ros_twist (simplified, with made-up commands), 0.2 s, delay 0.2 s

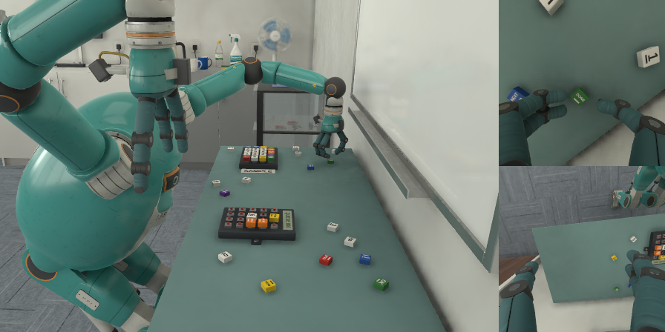R 312 -540 317, 0 0 -100, 0 100 0, 126, tips 0 -75 146, 12 74 147, -12 74 147. L 609 370 24, 2 0 -100, 73 68 1, 38, tips 0 28 129, 12 -27 131, -12 -27 131. Base. Camera 494 -1075 512, -11 93 -35, 99 12 0

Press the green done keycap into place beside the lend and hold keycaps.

right_twist: {linear: {x: 0.000, y: 0.000, z: 0.000}, angular: {x: 0.00, y: 0.00, z: 0.00}}
right_gripper: {position: 0.126}
right_thumb: {thumb_x: 0.000, thumb_y: 0.000, thumb_z: 0.000}
right_index: {index_x: 0.000, index_y: 0.000, index_z: 0.000}
right_middle: {middle_x: 0.000, middle_y: 0.000, middle_z: 0.000}
left_twist: {linear: {x: 0.009, y: -0.004, z: -0.045}, angular: {x: 0.00, y: -0.04, z: -0.04}}
left_gripper: {position: 0.028}
left_thumb: {thumb_x: 0.000, thumb_y: -0.012, thumb_z: 0.000}
left_index: {index_x: 0.000, index_y: 0.013, index_z: 0.000}
left_middle: {middle_x: 0.000, middle_y: 0.013, middle_z: 0.000}
cmd_vel: {linear: {x: 0.000, y: 0.000}, angular: {z: 0.00}}
